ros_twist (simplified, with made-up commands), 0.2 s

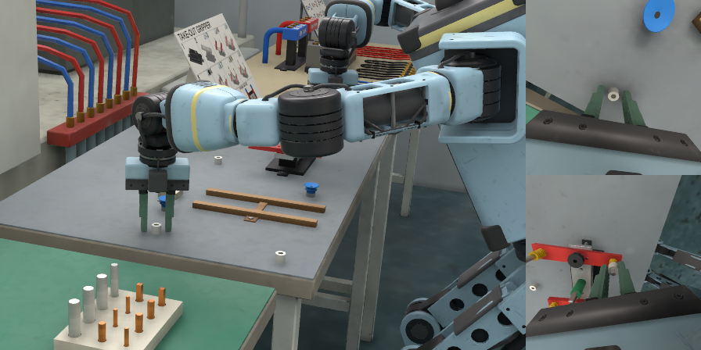R 383 -168 99, 0 1 -100, -94 -35 0, 17. L 583 401 17, 0 1 -100, -91 -41 0, 32. Base. Camera 68 1643 581, 24 -92 -32, -96 -27 6

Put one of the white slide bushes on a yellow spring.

right_twist: {linear: {x: 0.000, y: 0.000, z: 0.000}, angular: {x: -0.03, y: 0.02, z: 0.00}}
right_gripper: {position: 0.029}
left_twist: {linear: {x: 0.000, y: 0.000, z: 0.000}, angular: {x: 0.00, y: 0.00, z: 0.00}}
left_gripper: {position: 0.009}
cmd_vel: {linear: {x: 0.000, y: 0.000}, angular: {z: 0.00}}
